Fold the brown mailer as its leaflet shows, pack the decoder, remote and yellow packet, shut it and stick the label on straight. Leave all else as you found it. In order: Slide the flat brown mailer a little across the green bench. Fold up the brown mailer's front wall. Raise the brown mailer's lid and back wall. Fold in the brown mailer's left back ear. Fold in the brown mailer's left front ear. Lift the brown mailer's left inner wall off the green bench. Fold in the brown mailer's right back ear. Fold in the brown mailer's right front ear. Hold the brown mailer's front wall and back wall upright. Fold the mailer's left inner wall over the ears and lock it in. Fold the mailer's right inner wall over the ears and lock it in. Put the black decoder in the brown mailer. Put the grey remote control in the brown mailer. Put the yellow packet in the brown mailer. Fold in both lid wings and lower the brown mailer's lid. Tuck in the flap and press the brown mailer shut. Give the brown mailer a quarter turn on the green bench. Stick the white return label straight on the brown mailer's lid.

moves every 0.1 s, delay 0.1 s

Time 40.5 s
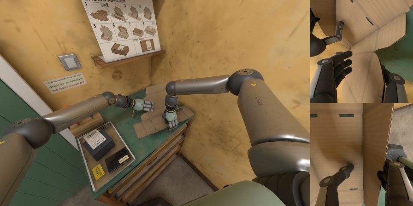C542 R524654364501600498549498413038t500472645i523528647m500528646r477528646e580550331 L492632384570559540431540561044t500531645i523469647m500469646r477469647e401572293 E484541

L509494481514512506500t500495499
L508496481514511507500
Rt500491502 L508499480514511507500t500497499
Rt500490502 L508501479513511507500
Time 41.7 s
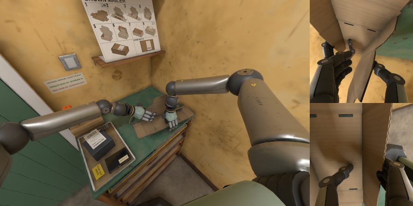C542 R525654364501600498549498413039t500471645i523528647m500528646r477528646e580550332 L491631372571558540442516580045t500532645i523469647m500469646r477469647e391570288 E484541

L477500513490492495500
L473504512493495498500e497498498
L471506512495497500500e498495499
L471508511496497501500t500499500e498497499
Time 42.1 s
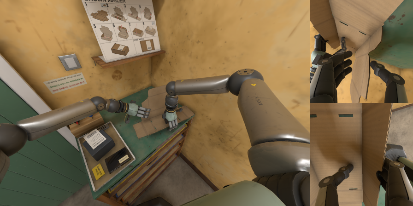C542 R525654364501600498549498413039t500471645i523528647m500528646r477528646e580550332 L479633377570560539436528572044t500531645i523469647m500469646r477469647e390569287 E484541

L475512508496496501500t500501500e499501500
L486519500497494501500t500502500
L496525493497492501500
L502530488497491501500
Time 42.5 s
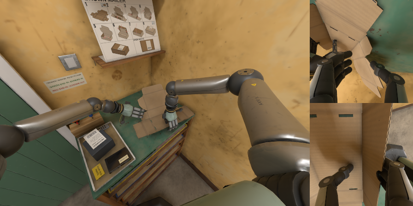C542 R525653364501600498549498413039t500471645i523528647m500528646r477528646e580550332 L472641378566563542430531564045t500532645i523469647m500469646r477469647e388572285 E484541

Rt500490502 L504530488497491502500
L504526489498493502500
L503518492499495501500
L501509496499497500500
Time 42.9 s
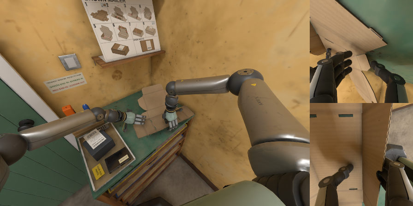C542 R525654364501600498549498413039t500471644i523528647m500528646r477528646e580550332 L473652373559566546422531555046t500532645i523469647m500469646r477469647e387578283 E484541

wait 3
Rt500491503
hold
L501501502
hold
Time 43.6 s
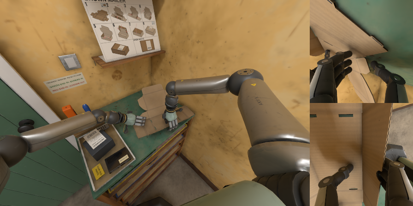C542 R525654364501600498549498413039t500471644i523528647m500528646r477528646e580550332 L473652373559566547422531555046t500532645i523469647m500469646r477469647e388578283 E484541

hold
L501500500
hold
L501500501
Rt500491503 L506499508500501500500
L513499515500504500500
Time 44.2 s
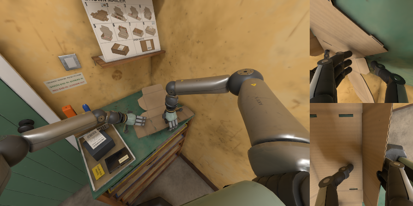C542 R525654364501600498549498413039t500471644i523528647m500528646r477528646e580550332 L474652374559566546422531555046t500532645i523469647m500469646r477469647e389579284 E484541

L516497516500505500500
L514494511500503500500
L511489500500502500500
L509485488500501501500
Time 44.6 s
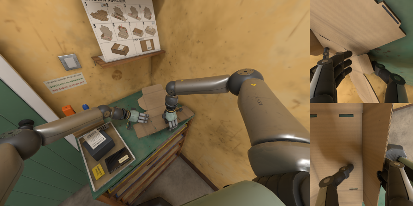C542 R524654364501600498549498413038t500472645i523528647m500528646r477528646e580550331 L480650379562566543426531559046t500532645i523469647m500469646r477469647e395577288 E484541

L511484484500502502500e495487500
L515484485500504503500
L520486490501506505500
L523489496501508507500t500499500
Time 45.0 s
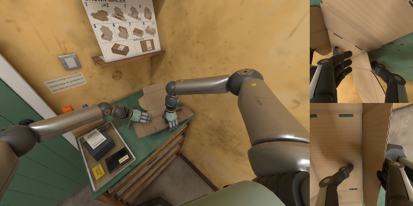C542 R525654364501600498549498413039t500471645i523528647m500528646r477528646e580550332 L485644373561568541427529562047t500534645i523469647m500469646r477469647e395572289 E484541

L525493504501509507500
L524496510501509507500
L521501515501509507500t500498500
L518506519501509506500
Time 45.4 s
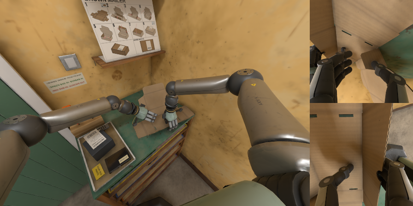C542 R524654364501600498549498413039t500471645i523528647m500528646r477528646e580550332 L495641375559573534434520572047t500534645i523469647m500469646r477469647e407567297 E484541

L514510520500509506500
Rt500491502 L509512519500507505500
L503502508501504503500
L497488493501500500500
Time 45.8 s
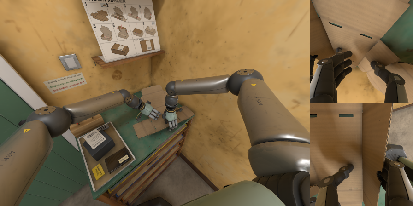C542 R524654364501600498549498413039t500471645i523528647m500528646r477528646e580550331 L500646383557578527441515580045t500532645i523469647m500469646r477469647e420566301 E484541

L493478486
R503510497t500494502i500499500 L493477484500498499500
R506506497t500502501i500495500m500496500r500496500 L493486481500499502500t500501500
R511500496499501499500t500507501i500492500m500493500r500492500 L493497477500500506500
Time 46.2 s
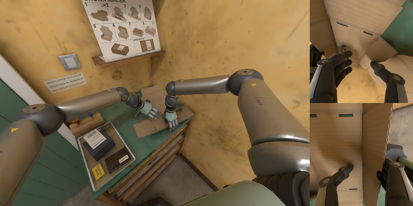C542 R525654364501600498549498413039t500471644i523528647m500528646r477528646e581550331 L498637377556577529440514579045t500532645i523469647m500469646r477469647e410561298 E484541

R521497498501502500500t500511500i500490500m500490500r500490500 L490502467501501512500e488483496
R528494501504503502500t500512500i500489500m500489500r500489500 L486503456501501516500e487478495
R531491503506504504500t500504499i500497500m500498500r500498500 L484502450502501517500e490478495
R529491503507504504500t500510496i500494498m500495498r500495498 L483504449502501517500
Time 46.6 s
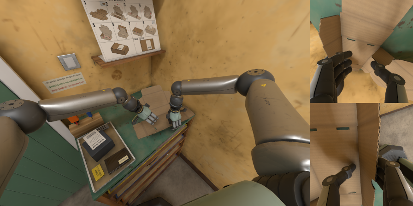C542 R534652363499600502546502411019t500480645i523517647m500517646r477517647e593548325 L492638360541586530439501579046t500532645i523469647m500469646r477469647e404552295 E484541

R519494503505502502500t500502500i500498500m500498500r500498500 L483505450501500517500
R508498501t500503501i500496500m500496501r500496501 L485507451501500517500
R501498501t500501502i500497501 L494513455501501513500
R499498500t500503501i500496500m500496500r500496500 L505520459500501508500
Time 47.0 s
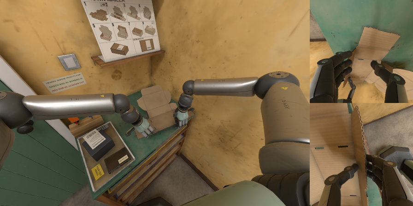C542 R541650365496600508543509410013t500484644i523514646m500515647r477515647e599548322 L485640340520592533442484580046t500532645i523469647m500469646r477469647e405547296 E484541

Rt500505500i500495500m500494500r500494500 L516522466500500505500
R499498499t500505500i500495500r500494500 L523520474500500502500e527511511
Rt500505500i500495500m500495500r500495500 L523513485e525507509
R499498500t500505500i500495500m500494500r500494500 L518506494
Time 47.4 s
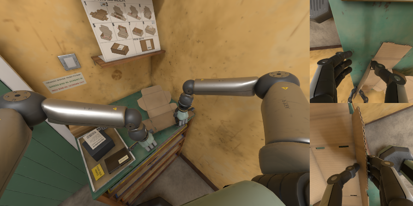C542 R540650365496600508543509410002t500489645i523508647m500509647r477509647e598548322 L494650327515593533443480580046t500532645i523469647m500469646r477469647e416551300 E484541

Rt500503499i500498499m500498499r500498499 L510502498
Rt500510495i500495497m500495497r500494497
R499499499t500518490i500491495m500491495r500491495
Rt500520489i500490495m500490495r500489495
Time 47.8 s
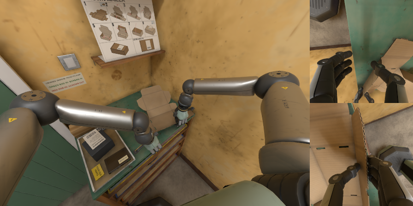C542 R540649366496600508543509410000t500490645i523507646m500507646r477507647e598548322 L496650326515593533443481580046t500532645i523469647m500469646r477469647e419552300 E484541

Ri500489495m500489495
Rr500489495
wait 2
L499499498
L498499497
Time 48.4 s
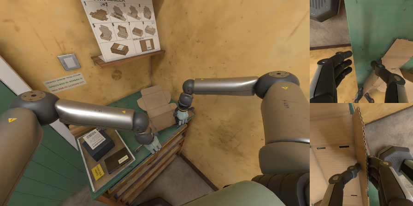C542 R540649366496600508543509410000t500491644i523507646m500507646r477507646e598548322 L496650326515593533443481580046t500532645i523469647m500469646r477469647e418552300 E484541

hold
hold
hold
R500501499 L508504504
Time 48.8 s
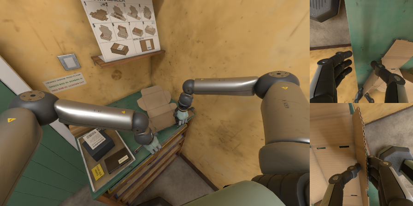C542 R540649366496600508543509410000t500491644i523507646m500507646r477507646e599548322 L496650326515593533443481580046t500532645i523469647m500469646r477469647e418552300 E484541

R500503499 L516508509500499500500
L515508511
L509504512
R499501498 L498497513
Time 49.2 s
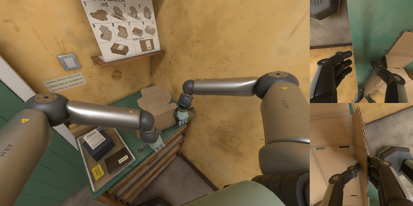C542 R540650366496600508543509410000t500491644i523507646m500507646r477507646e598548322 L502653331514593533443481580046t500532645i523469647m500469646r477469647e424555302 E484541

L489491515
L486489518
L488490522i500507499
L493489526i500515498
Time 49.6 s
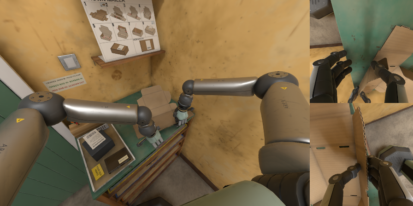C542 R540650366496600508543509410000t500491644i523507646m500507646r477507646e598548323 L498650338515593532442481580046t500532645i523457648m500469646r477469647e421553301 E484541

L499490526500500500500i500516498
L508492520498500499500t500501500i500504500
L513492518496500498500i500499500
L517493515495500497500
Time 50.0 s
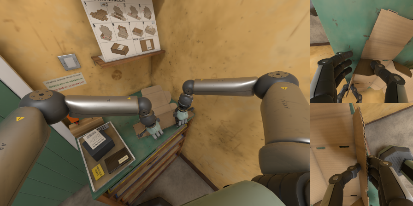C542 R540650366496600508543509410000t500491644i523507646m500507646r477507646e598548322 L501647348516594529442485580046t500532645i523470646m500469646r477469647e425552302 E484541

R500501499 L520495511495500497500
L522498506495500497500e523501503
L524500501495500497500
L524503496496500498500
